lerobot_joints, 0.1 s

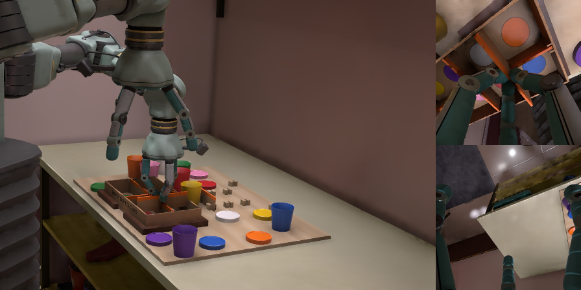R joints 112 4 -87 84 -109 120 131, 449 57 311, 0 0 -100, 0 100 0, 142, tips 0 -82 147, 71 41 147, -71 41 147. L joints 84 101 -98 128 -125 93 -39, 259 481 68, 1 -1 -100, 77 -63 2, 0, tips 0 9 146, 5 -4 145, -6 -4 146. Torso joints 359. Base. Camera 1019 -914 598, -40 88 -25, 90 42 6
{"right_j1.pos": 112.3, "right_j2.pos": 4.2, "right_j3.pos": -86.6, "right_j4.pos": 84.0, "right_j5.pos": -108.9, "right_j6.pos": 119.7, "right_j7.pos": 131.2, "right_grip.pos": 100, "right_thumb_x.pos": 0.0, "right_thumb_y.pos": -81.8, "right_thumb_z.pos": 146.7, "right_index_x.pos": 70.7, "right_index_y.pos": 40.8, "right_index_z.pos": 146.7, "right_middle_x.pos": -70.7, "right_middle_y.pos": 40.8, "right_middle_z.pos": 146.7, "left_j1.pos": 84.3, "left_j2.pos": 101.2, "left_j3.pos": -97.7, "left_j4.pos": 128.2, "left_j5.pos": -125.3, "left_j6.pos": 93.2, "left_j7.pos": -39.4, "left_grip.pos": 0, "left_thumb_x.pos": 0.0, "left_thumb_y.pos": 9.2, "left_thumb_z.pos": 146.1, "left_index_x.pos": 5.4, "left_index_y.pos": -4.5, "left_index_z.pos": 145.1, "left_middle_x.pos": -5.6, "left_middle_y.pos": -3.6, "left_middle_z.pos": 145.6, "t1.pos": 359.2, "forward.pos": 0.0, "left.pos": 0.0, "turn_left.pos": 0.0}

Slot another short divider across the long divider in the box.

{"right_j1.pos": 112.3, "right_j2.pos": 4.2, "right_j3.pos": -86.6, "right_j4.pos": 83.9, "right_j5.pos": -108.9, "right_j6.pos": 119.7, "right_j7.pos": 131.2, "right_grip.pos": 100, "right_thumb_x.pos": 0.0, "right_thumb_y.pos": -81.8, "right_thumb_z.pos": 146.7, "right_index_x.pos": 70.7, "right_index_y.pos": 40.8, "right_index_z.pos": 146.8, "right_middle_x.pos": -70.7, "right_middle_y.pos": 40.8, "right_middle_z.pos": 146.8, "left_j1.pos": 84.3, "left_j2.pos": 101.1, "left_j3.pos": -97.7, "left_j4.pos": 128.2, "left_j5.pos": -125.4, "left_j6.pos": 93.1, "left_j7.pos": -39.3, "left_grip.pos": 0, "left_thumb_x.pos": 0.0, "left_thumb_y.pos": 9.2, "left_thumb_z.pos": 146.1, "left_index_x.pos": 5.4, "left_index_y.pos": -5.0, "left_index_z.pos": 145.1, "left_middle_x.pos": -5.6, "left_middle_y.pos": -4.1, "left_middle_z.pos": 145.7, "t1.pos": 359.2, "forward.pos": 0.1, "left.pos": 0.0, "turn_left.pos": 0.0}
